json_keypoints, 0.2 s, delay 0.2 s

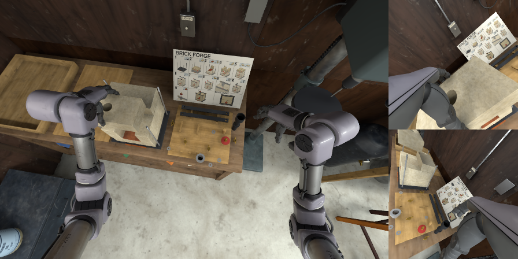R 450 -270 361, 0 0 -100, 86 50 0, 96, tips 15 -12 123, 26 104 125, 5 107 125, -16 106 122, -40 102 103. L 513 317 379, -2 5 -100, -98 17 3, 96, tips 15 9 123, 27 -116 117, 5 -115 120, -17 -115 117, -41 -106 101. Base. Head 0 68. Camera 216 0 934, 37 0 -93, 0 -100 0
{"right": {"points": [449.6, -270.1, 481.2, 399.7, -299.0, 361.1, 499.8, -240.5, 361.4], "thumb": [15.2, -12.0, 122.7], "index": [25.8, 104.1, 124.9], "middle": [5.0, 106.6, 125.3], "ring": [-16.1, 105.9, 121.8], "little": [-39.7, 102.0, 103.2]}, "left": {"points": [515.9, 310.9, 498.5, 456.3, 327.3, 380.3, 570.6, 307.3, 377.0], "thumb": [15.3, 8.8, 123.1], "index": [27.1, -115.7, 117.3], "middle": [5.0, -115.1, 120.4], "ring": [-17.0, -115.2, 116.6], "little": [-40.6, -105.9, 100.7]}, "base": [0.0, 0.0, 0.000], "head": [-0.001, 1.195]}

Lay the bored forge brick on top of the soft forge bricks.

{"right": {"points": [449.9, -270.2, 481.4, 400.1, -299.0, 361.2, 500.1, -240.6, 361.5], "thumb": [15.1, -11.9, 122.8], "index": [25.8, 106.3, 123.8], "middle": [5.0, 107.0, 125.2], "ring": [-15.8, 105.9, 121.8], "little": [-39.0, 101.3, 104.1]}, "left": {"points": [516.5, 314.5, 417.2, 458.1, 330.3, 298.9, 570.5, 311.5, 295.9], "thumb": [16.0, -25.9, 126.0], "index": [29.1, -101.7, 121.6], "middle": [4.0, -101.1, 122.6], "ring": [-19.0, -109.1, 118.6], "little": [-40.6, -107.1, 99.7]}, "base": [0.0, 0.1, 0.000]}
